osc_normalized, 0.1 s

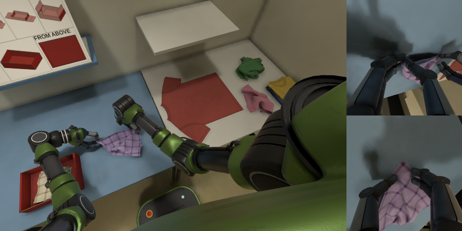R 542 9 22, -20 -16 -97, -76 -60 26, 27, tips 0 -22 145, 12 22 147, -12 22 146. L 540 202 35, -8 -46 -88, 30 -86 42, 0, tips 0 3 146, 12 -5 147, -12 -5 147. Base. Camera 95 -26 842, 46 -21 -86, -41 -91 0

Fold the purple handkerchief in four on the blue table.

[0.000, 0.000, 0.000, 0.000, 0.000, 0.000, 0.58, 0.000, 0.000, 0.000, 0.000, 0.000, 0.000, 0.000, 0.000, 0.000, 0.000, 0.000, 0.000, 0.000, 0.000, 0.000, 0.93, 0.000, 0.119, 0.031, 0.000, -0.094, 0.025, 0.000, -0.094, 0.019, 0.000, 0.000, 0.000]
